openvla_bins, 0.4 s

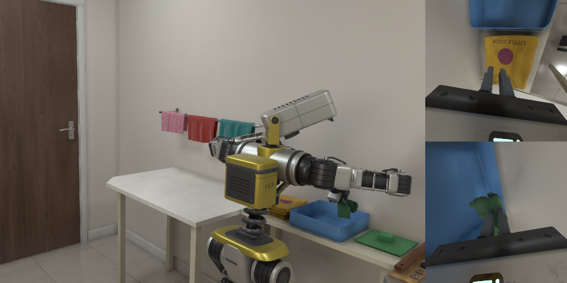R 600 271 1718, 52 59 62, 51 -79 34, 9. L 352 159 1858, 32 87 37, -78 47 -43, 14. Base. Camera 649, 4 -99 -16

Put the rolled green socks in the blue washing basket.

128 160 141 129 127 127 12 128 128 128 128 128 128 32 128 128 128
